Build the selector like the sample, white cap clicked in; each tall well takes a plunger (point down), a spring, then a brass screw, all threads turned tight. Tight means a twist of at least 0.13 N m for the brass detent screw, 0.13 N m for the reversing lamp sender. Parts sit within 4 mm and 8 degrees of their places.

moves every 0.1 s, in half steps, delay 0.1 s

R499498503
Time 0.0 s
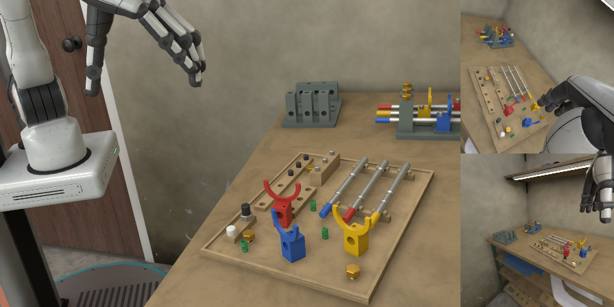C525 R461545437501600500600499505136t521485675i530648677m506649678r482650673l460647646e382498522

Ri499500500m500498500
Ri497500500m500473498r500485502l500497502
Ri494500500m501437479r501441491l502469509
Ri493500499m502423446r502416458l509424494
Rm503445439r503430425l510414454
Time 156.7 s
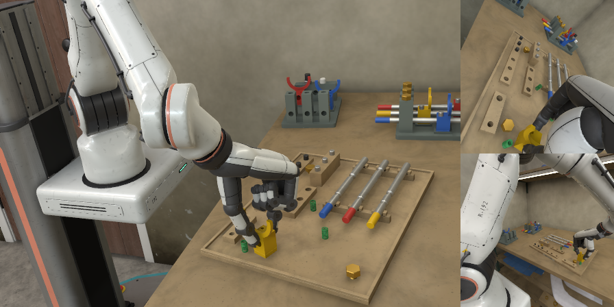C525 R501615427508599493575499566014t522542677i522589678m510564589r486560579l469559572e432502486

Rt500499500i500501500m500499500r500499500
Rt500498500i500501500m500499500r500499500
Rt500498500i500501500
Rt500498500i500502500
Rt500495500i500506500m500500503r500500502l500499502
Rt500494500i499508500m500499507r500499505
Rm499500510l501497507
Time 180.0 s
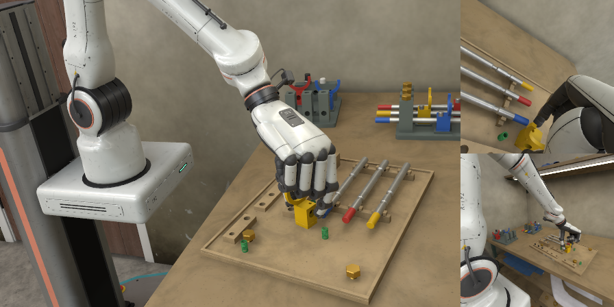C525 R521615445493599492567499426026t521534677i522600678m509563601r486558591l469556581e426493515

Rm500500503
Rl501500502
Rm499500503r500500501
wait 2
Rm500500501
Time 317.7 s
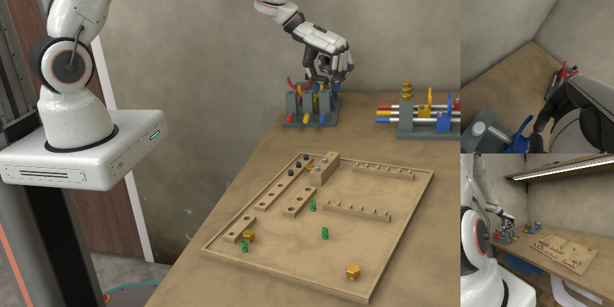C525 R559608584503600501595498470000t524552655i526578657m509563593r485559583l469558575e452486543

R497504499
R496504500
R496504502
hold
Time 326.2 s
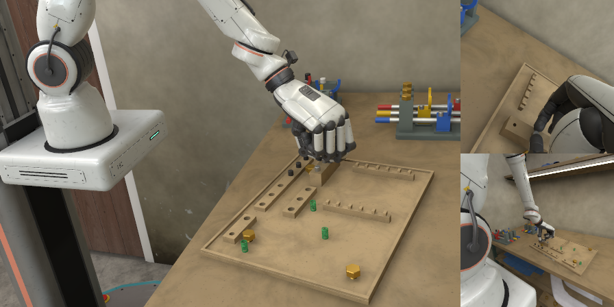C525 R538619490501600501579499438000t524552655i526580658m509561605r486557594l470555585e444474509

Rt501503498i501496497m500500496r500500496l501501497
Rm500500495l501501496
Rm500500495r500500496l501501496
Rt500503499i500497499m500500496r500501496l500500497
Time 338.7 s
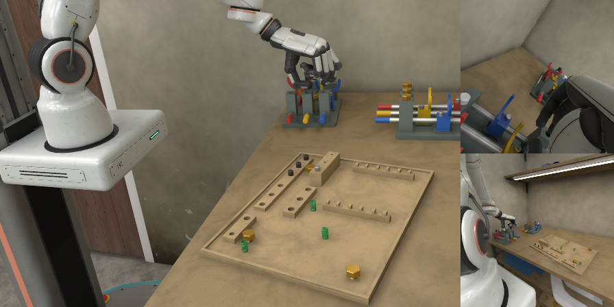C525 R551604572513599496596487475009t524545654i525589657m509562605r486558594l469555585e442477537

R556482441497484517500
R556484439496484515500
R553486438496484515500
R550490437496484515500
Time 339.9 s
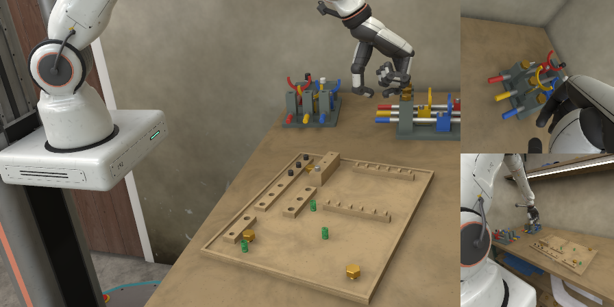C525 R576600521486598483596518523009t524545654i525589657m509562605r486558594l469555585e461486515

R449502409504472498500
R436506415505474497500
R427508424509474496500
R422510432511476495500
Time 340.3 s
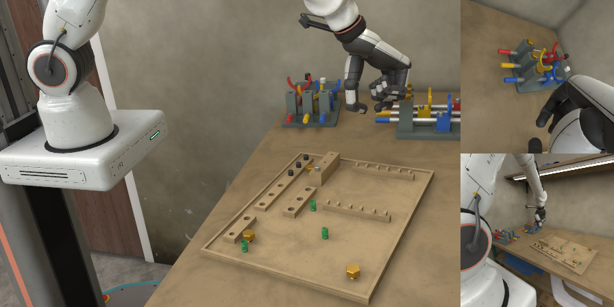C525 R564602503492598485589514543009t524545654i525589657m509562605r486558594l469555585e453480505

R422510437511478495500
R417514439512480497500
R414520443514480498500
R422524450514480498500
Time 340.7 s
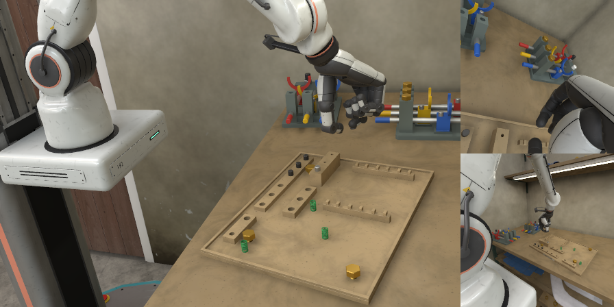C525 R547605490499600492581505558009t524545654i525589657m509562605r486558594l469555585e446476497

R432528457513482499500
R445532468510486502500
R459534477508490503500
R474532488505494502500
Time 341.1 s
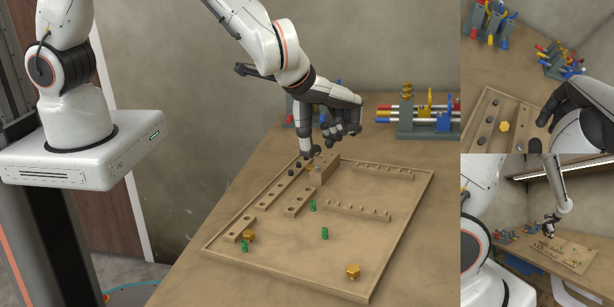C525 R536611482502600500575499567009t524545654i525589657m509562605r486558594l469555585e445478490

R488526497
R496516500
hold
hold
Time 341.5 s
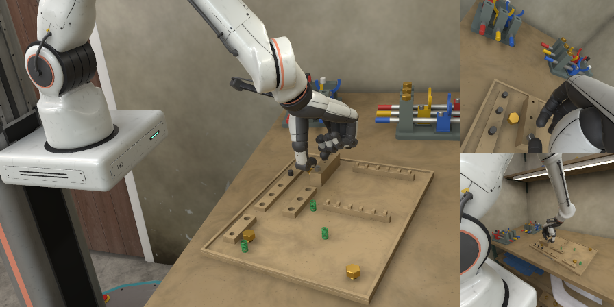C525 R535616481501600501574499567009t524545654i525589657m509562605r486558594l469555585e447479488

hold
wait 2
R496498502
hold
hold
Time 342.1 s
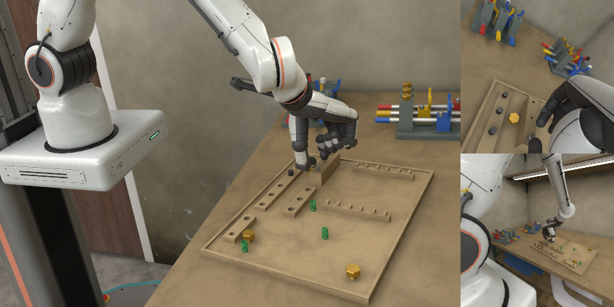C525 R534615482501600500574499567009t524545654i525589657m509562605r486558594l469555585e447479489

hold
R498506501
R496514500500498500500
R496516500
R498512501
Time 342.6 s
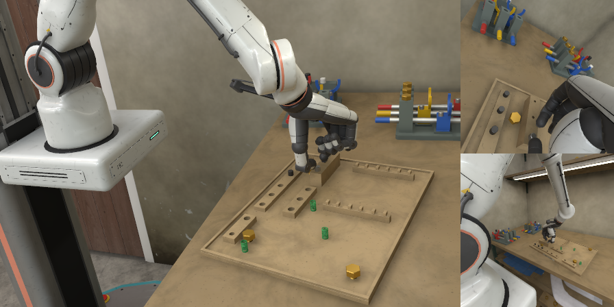C525 R534618481501600500573499568009t524545654i525589657m509562605r486558594l469555585e448480488

R498506501
hold
hold
hold
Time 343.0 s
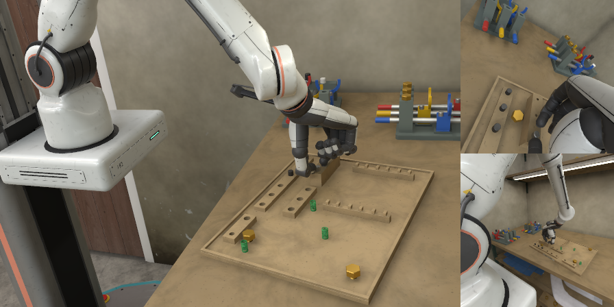C525 R534619482501600500573499568009t524545654i525589657m509562605r486558594l469555585e449481488

Rt500502500i500497500
Rt500505500i500495500
Ri501494499
Ri501494499
Rt500502500i501495500
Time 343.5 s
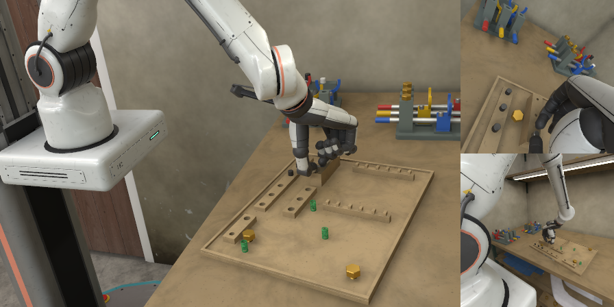C525 R534619482501600500573499568002t524550654i526584656m509562605r486558594l469555585e449481488

Rt500502500i500495500
Rt500503500i500495500
Rt500503500i500495500
Rt500500499i500499499
Rt501502498i501497497m500500499r500500498l501500498
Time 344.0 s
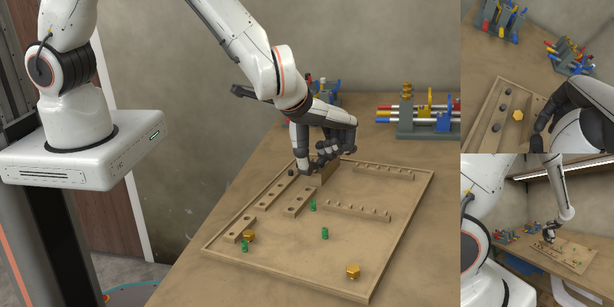C525 R534619482501600500573499568000t524552655i526579658m509562605r486558594l469555585e449481488

Rm500500496r500500496l501501496
Rt501503499i501496499m500500495r500500496
Rt500503499m500500495r500500496l500501496
Rt500504499m500500496r500500496l500501497
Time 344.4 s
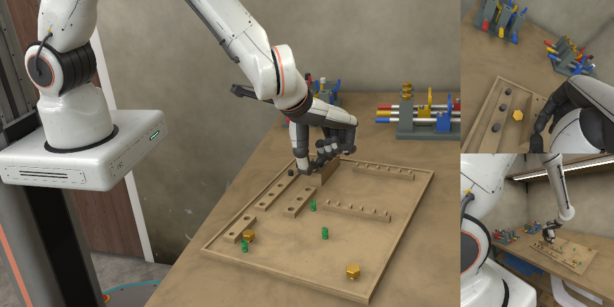C525 R534619482501600500573499568000t525552654i527578656m509562600r486558590l470556581e449481488

Rt500505498i500496498m500500496r500500496l500501497
Rt500506498i500495498m500500496r500501496l500501497
Rt501507498m500500496r500501496l500501497
Rt501507497i501494497m500500496r499501496l500501497
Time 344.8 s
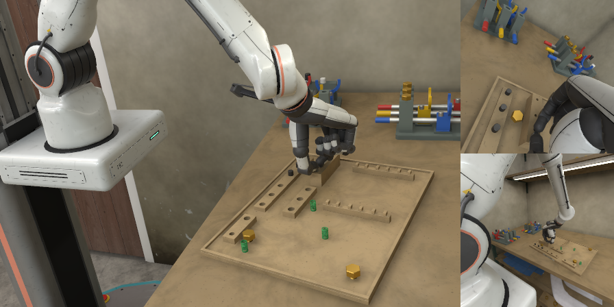C525 R534619482501600500573499568000t524552654i526578656m509562595r486558585l469558577e449481488

Rm500501496r499501497l500501497
R498498501
R498488501m500501497r500502498
R499476498
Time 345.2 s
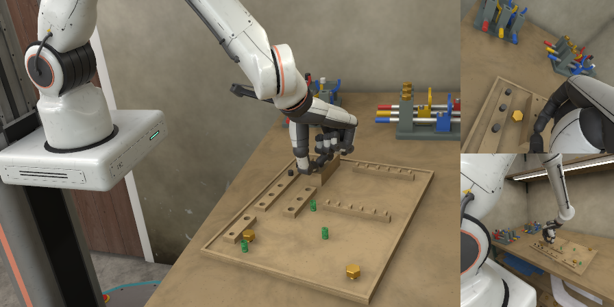C525 R534618482501600500573499568000t524552654i526578656m509563591r486559581l469559573e448480488

R499470498
R498468501
R499464503m500501500r500501499l500501499
R498458505500498500500
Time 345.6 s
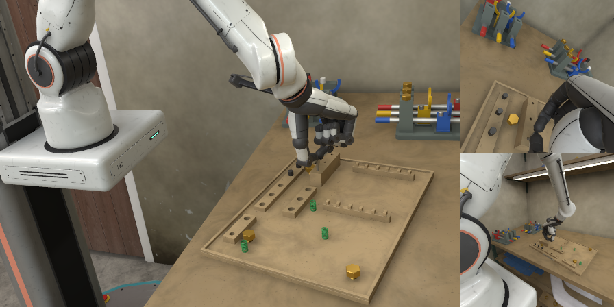C525 R534611482501600500573499568000t524552654i526578656m509564589r486561580l469559573e445477490

R498452521500494500500
R501450539500488500500
R503454563501484502500
R502462581501480502500
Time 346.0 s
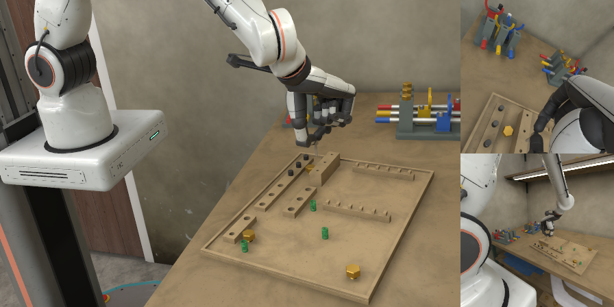C525 R535602488502600500569499573000t524552654i526578656m509564589r486561580l468560572e440474495

R502470594500476500500
R502476600500476500500
R503482602503476501500
R503486602503474501500
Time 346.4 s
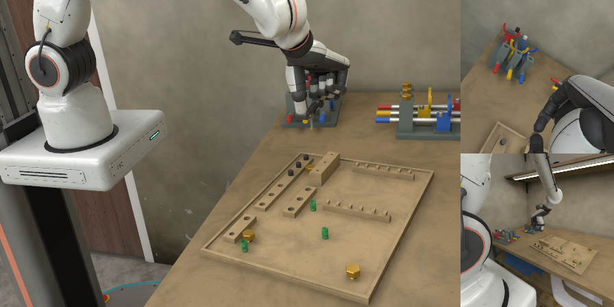C525 R535596509501600499555500583000t524552654i526578656m509564589r486561580l468560572e440472502

R504488604502472499500
R503490607502474499500
R502494605503474501500
R502496605504474500500
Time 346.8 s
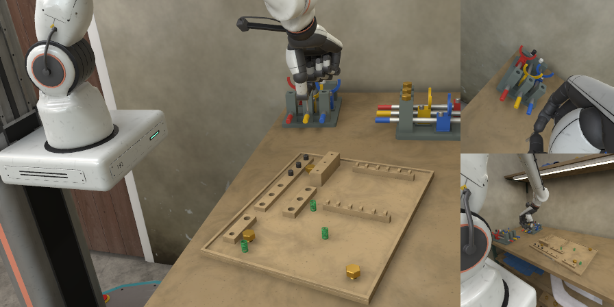C525 R536594533501600499537500593000t524552654i526578656m509564589r486561580l468560572e443473509

R504496604504474498500
R504496604502476499500
R502498605503476501500
R502498605504474498500
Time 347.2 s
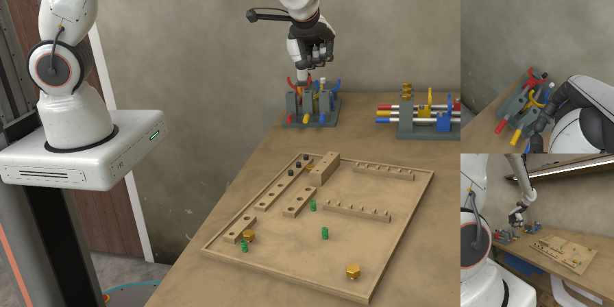C525 R537593556500600499518500598000t524552654i526578656m509564589r486561580l468560572e449477517

R504498604504474498500
R504498604504474498500
R504498604504474498500
R505500601502476499500
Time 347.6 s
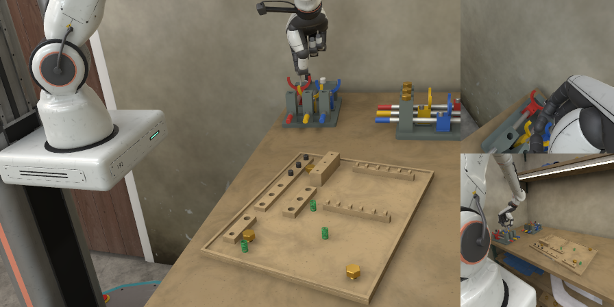C525 R538593580500600500497500600000t524552654i526578656m509564589r486561580l468560572e456483526

R504510589503480501500
R501522574504482500500
R500534553504486498500
R500542533504490498500
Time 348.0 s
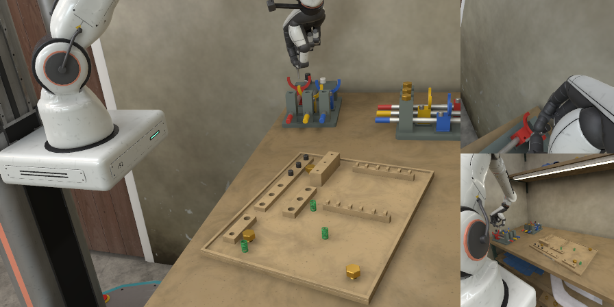C525 R539597599500600501481499598000t524552654i526578656m509564589r486561580l468560572e462491535

R500538513
R499528503
R499514498501500497500
hold
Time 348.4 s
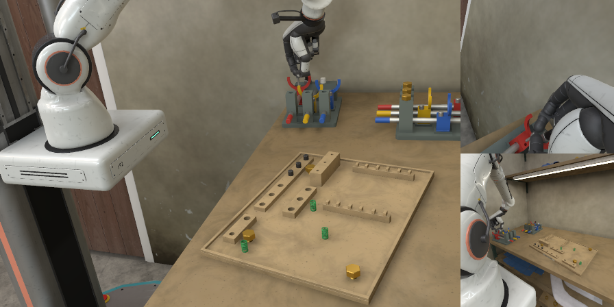C525 R539605602500600501478499598000t524552654i526578656m509564589r486561580l468560572e465495536

hold
hold
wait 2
R497496497
hold
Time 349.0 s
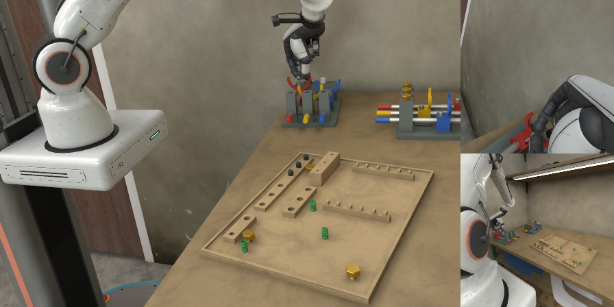C525 R539605602501600501478499598000t524552654i526578656m509564589r486561580l468560572e465494536

R497498497
hold
hold
R504500500501500502500
R509502500502500504500
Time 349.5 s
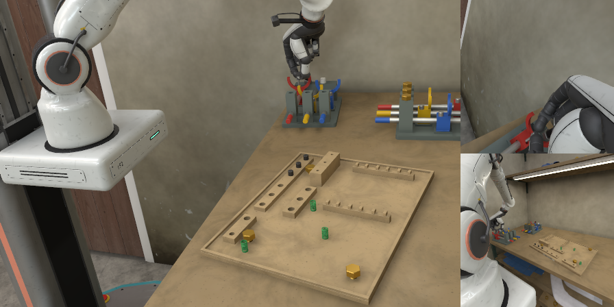C525 R539605602501600501478499598000t524552654i526578656m509564589r486561580l468560572e465495536

R506504499502500504500
R500502500
R498500501
R497502499
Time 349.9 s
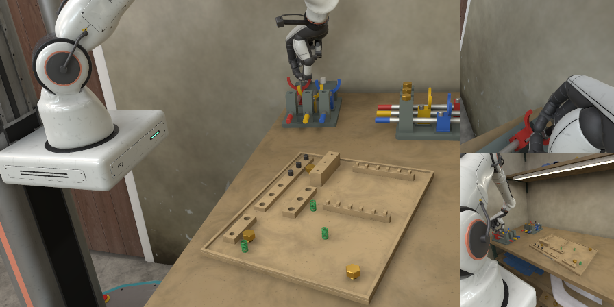C525 R541606602498600502478498598000t524552654i526578656m509564589r486561580l468560572e467497537

R498504501
R498502501
R498502501
R498504501
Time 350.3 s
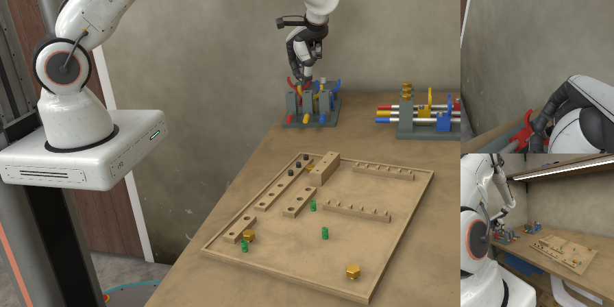C525 R541607602498600502478498598000t524552654i526578656m509564589r486561580l468560572e467498537

R498504501
R497504499t502508497i501495498
R497504497
R497504497
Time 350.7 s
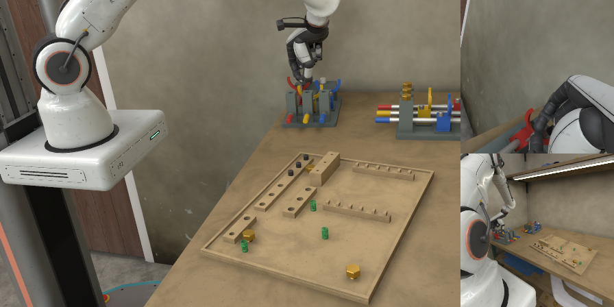C525 R541609603498600502478498598000t524552655i526578657m509564589r486561580l468560572e468498537

hold
hold
hold
hold
R497502499500500496500
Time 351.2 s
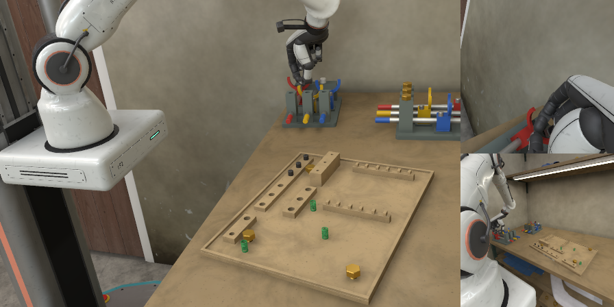C525 R541609602499600502478498598000t525553655i526579657m509564589r486561580l468560572e468498537

R497506499498500492500
R496508500498500490500
R496510500498500492500
R496508500499500494500
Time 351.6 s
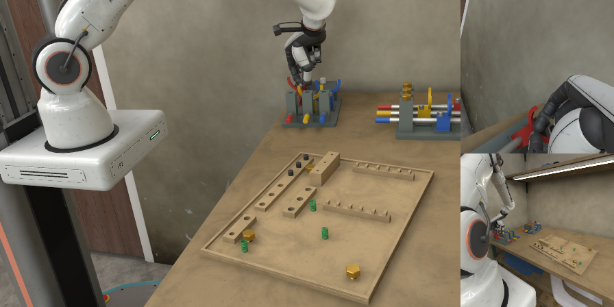C525 R541612602504600501478500598000t525553655i526579657m509564589r486561580l468560572e466496537

R497506499499500494500t501506497
R497504499t500503498i500497499
Rm500499502r499499501l501499501
Rm500499503r500499502l501499502
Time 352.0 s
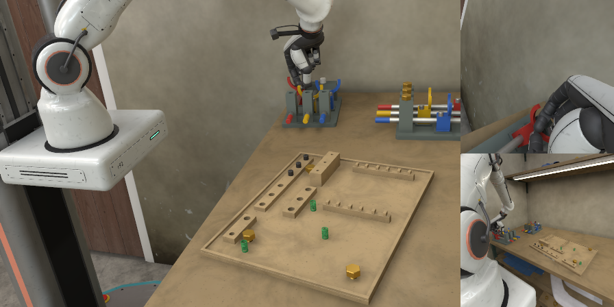C525 R541613603507600501478501598000t525553655i526578657m509564589r486561580l468560572e466496538

Rm500499503l501499503
Rm500500502r500500502l501499502
Rt500502499i500498499
Rt500501500i500499500m500500499r500500499l500500499
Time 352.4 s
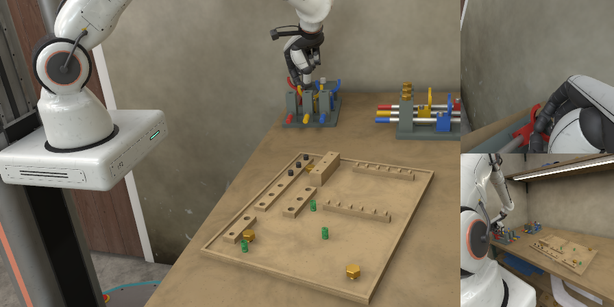C525 R541613602507600501478501598000t525553654i526579658m509563592r486560583l469558575e466496538

Rt500499500i500501500
Rt500498500i500502500
Rt500497500i500503500
Rt500494500i499507499m500498504r500498503l501498503
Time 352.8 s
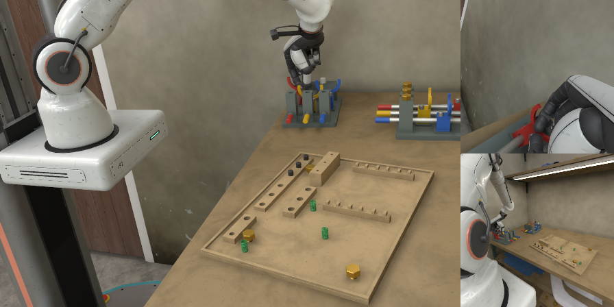C525 R541613602507600501478501598000t525551655i526581658m509563591r486560581l469558574e466496538

Rt500493500i499508499m500500509r500498506l501498505
Rt500495500m500500509r500499505
Rt500498500m500500505r500499503
Rm500500503r500500503l500500502
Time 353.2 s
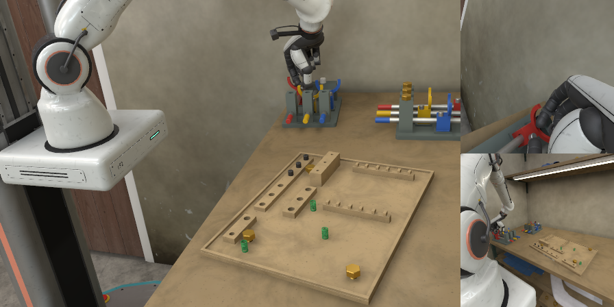C525 R541613602507600501478501598009t524544654i525589657m509562600r486558587l469556579e466496538

Rm500500503l500500502
Rm500500503r500500503l501500502
Rm499500503r500500503l501500502
Rr500500503l501500502
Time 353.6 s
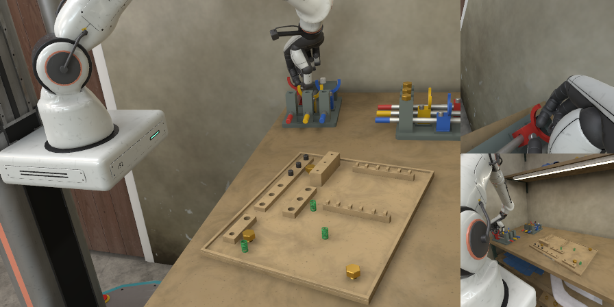C525 R541613602507600501478501598009t524545655i525589657m509562604r486558591l470556581e466496538

Rm500500502r500500503l500500503
R497496499
R497488499l500499502
R497478497
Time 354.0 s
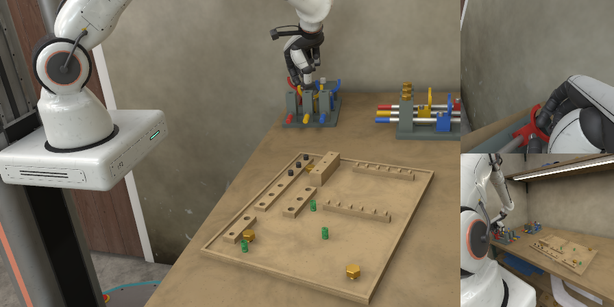C525 R541612603507600501478501598009t524545655i525589657m509561605r486558594l469556584e465495537

R498468490500504500500
R495462480498508501500
R495464465500514500500
R493472451501522502500
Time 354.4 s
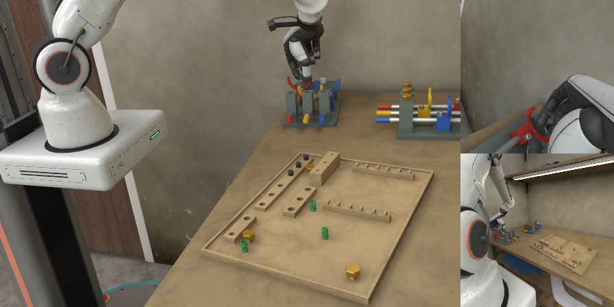C525 R541605598507600500485501599009t524545655i525589657m509561605r486558594l469555585e461490534

R490478436501528502500
R491484427501530502500
R488488417499532503500
R488490413499534503500
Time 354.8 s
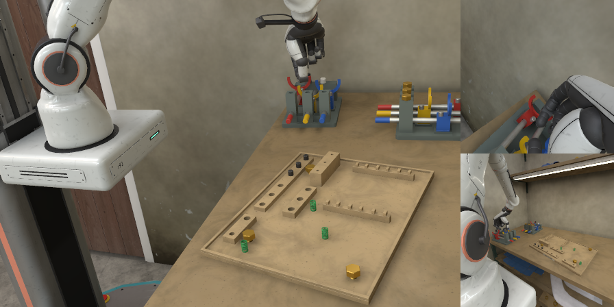C525 R539602582505600499508500600009t524545655i525589657m509561605r486558594l469555585e454481526

R488494413500536500500
R487498411498536501500
R487500411499536503500
R487500411501536502500
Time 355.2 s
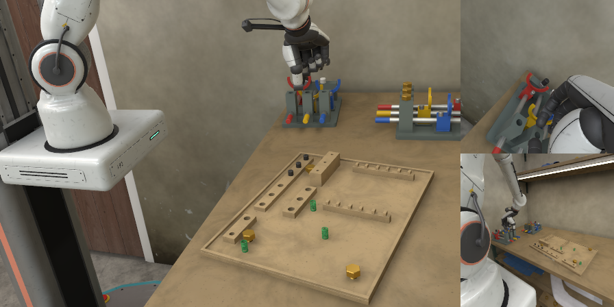C525 R537601563504600499535500594009t524545655i525589657m509561605r486558594l469555585e446475518

R487502411500536500500
R488502413498536501500
R490504412499534503500
R489508410499534503500
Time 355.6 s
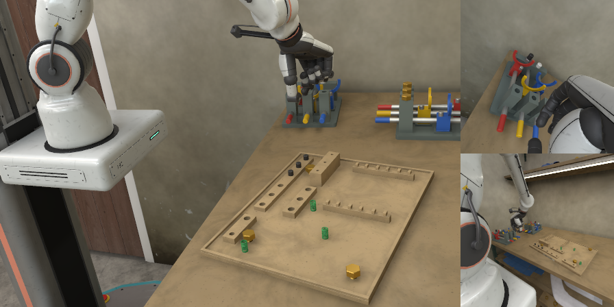C525 R535602541502600500562499578009t524545655i525589657m509561605r486558594l469555585e439471512

R487512411498536501500
R488514413500536500500
R488520413500536500500
R490524416498534501500
